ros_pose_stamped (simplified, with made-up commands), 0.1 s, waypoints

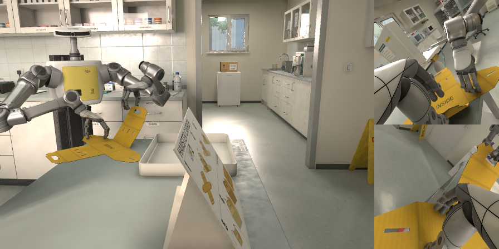R 512 -87 838, 4 -4 -100, 54 84 -1, 69, tips 12 8 134, 25 93 135, 7 93 135, -11 94 131. L 624 48 990, -2 -28 -96, 1 96 -28, 32, tips 12 -13 134, 25 -61 136, 6 -62 135, -11 -62 131. Base. Camera 1968 -654 1236, -76 61 -22, 63 78 -2
right_pose: {position: {x: 0.5115, y: -0.0870, z: 0.8382}, orientation: {x: 0.283, y: 0.959, z: -0.013, w: 0.023}}
right_gripper: {position: 0.0689}
right_thumb: {thumb_x: 0.0116, thumb_y: 0.0081, thumb_z: 0.1340}
right_index: {index_x: 0.0248, index_y: 0.0933, index_z: 0.1352}
right_middle: {middle_x: 0.0069, middle_y: 0.0933, middle_z: 0.1351}
right_ring: {ring_x: -0.0113, ring_y: 0.0944, ring_z: 0.1313}
left_pose: {position: {x: 0.6237, y: 0.0478, z: 0.9895}, orientation: {x: -0.008, y: -0.990, z: 0.142, w: 0.010}}
left_gripper: {position: 0.0323}
left_thumb: {thumb_x: 0.0124, thumb_y: -0.0131, thumb_z: 0.1341}
left_index: {index_x: 0.0246, index_y: -0.0611, index_z: 0.1358}
left_middle: {middle_x: 0.0062, middle_y: -0.0620, middle_z: 0.1354}
left_ring: {ring_x: -0.0111, ring_y: -0.0625, ring_z: 0.1314}
base: {forward: 0.0000, left: 0.0000, turn_left: 0.000}

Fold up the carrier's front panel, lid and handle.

right_pose: {position: {x: 0.5107, y: -0.0879, z: 0.8321}, orientation: {x: 0.287, y: 0.957, z: -0.025, w: 0.021}}
right_gripper: {position: 0.0694}
right_thumb: {thumb_x: 0.0114, thumb_y: 0.0081, thumb_z: 0.1339}
right_index: {index_x: 0.0248, index_y: 0.0941, index_z: 0.1353}
right_middle: {middle_x: 0.0069, middle_y: 0.0934, middle_z: 0.1351}
right_ring: {ring_x: -0.0113, ring_y: 0.0942, ring_z: 0.1313}
left_pose: {position: {x: 0.6260, y: 0.0254, z: 0.9983}, orientation: {x: -0.010, y: -0.995, z: 0.101, w: 0.022}}
left_gripper: {position: 0.0266}
left_thumb: {thumb_x: 0.0127, thumb_y: -0.0135, thumb_z: 0.1340}
left_index: {index_x: 0.0246, index_y: -0.0551, index_z: 0.1358}
left_middle: {middle_x: 0.0062, middle_y: -0.0570, middle_z: 0.1354}
left_ring: {ring_x: -0.0111, ring_y: -0.0575, ring_z: 0.1314}
